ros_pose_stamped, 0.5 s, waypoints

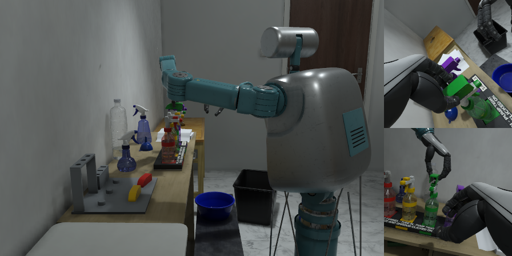R 578 -27 950, -4 64 -77, 81 47 35, 32, tips 15 24 124, 21 70 125, 4 71 125. L 669 142 1001, 2 0 -100, -66 75 -2, 19, tips 15 -29 124, 23 -63 125, 6 -63 125. Base. Camera -521 1212 1225, 69 -69 -21, -71 -71 -2
right_pose: {position: {x: 0.5783, y: -0.0274, z: 0.9502}, orientation: {x: -0.422, y: -0.840, z: -0.295, w: 0.172}}
right_gripper: {position: 0.0318}
right_thumb: {thumb_x: 0.0151, thumb_y: 0.0235, thumb_z: 0.1242}
right_index: {index_x: 0.0214, index_y: 0.0698, index_z: 0.1254}
right_middle: {middle_x: 0.0040, middle_y: 0.0707, middle_z: 0.1255}
left_pose: {position: {x: 0.6691, y: 0.1416, z: 1.0005}, orientation: {x: -0.350, y: 0.937, z: -0.006, w: 0.011}}
left_gripper: {position: 0.0190}
left_thumb: {thumb_x: 0.0151, thumb_y: -0.0291, thumb_z: 0.1240}
left_index: {index_x: 0.0233, index_y: -0.0631, index_z: 0.1253}
left_middle: {middle_x: 0.0063, middle_y: -0.0631, middle_z: 0.1253}
base: {forward: 0.0000, left: 0.0000, turn_left: 0.000}

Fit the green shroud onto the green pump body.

right_pose: {position: {x: 0.5784, y: -0.0275, z: 0.9502}, orientation: {x: -0.422, y: -0.840, z: -0.295, w: 0.172}}
right_thumb: {thumb_x: 0.0150, thumb_y: 0.0234, thumb_z: 0.1242}
right_index: {index_x: 0.0214, index_y: 0.0700, index_z: 0.1254}
right_middle: {middle_x: 0.0040, middle_y: 0.0707, middle_z: 0.1254}
left_pose: {position: {x: 0.6688, y: 0.1410, z: 0.9777}, orientation: {x: -0.347, y: 0.938, z: -0.009, w: 0.010}}
left_gripper: {position: 0.0042}
left_thumb: {thumb_x: 0.0184, thumb_y: -0.0562, thumb_z: 0.1140}
left_index: {index_x: 0.0216, index_y: -0.0497, index_z: 0.1211}
left_middle: {middle_x: 0.0056, middle_y: -0.0501, middle_z: 0.1199}
